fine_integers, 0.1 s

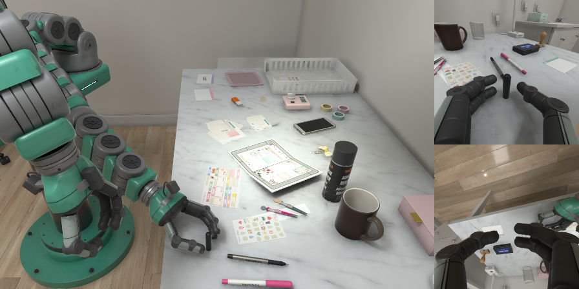R 754 -490 939, 28 2 -96, -22 98 -4, 22, tips 0 -20 130, 12 19 130, -12 19 130. L 849 -314 781, 93 -20 -31, -21 -98 0, 33, tips 0 26 146, 12 -24 147, -12 -24 147. Camera 1047 -738 1364, -31 76 -58, 92 38 1
75395,-49036,93929,-3200,28411,-136,2212,0,-2017,12957,1152,1905,13028,-1151,1905,13028,84868,-31436,78131,24367,-2569,17647,3338,0,2602,14571,1151,-2446,14666,-1152,-2446,14666

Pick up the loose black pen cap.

75396,-49035,93932,-3201,28410,-136,2249,0,-1972,12968,1152,1938,13070,-1151,1939,13070,84872,-31421,78115,24369,-2567,17642,2696,0,2002,14571,1151,-1946,14666,-1152,-1946,14666
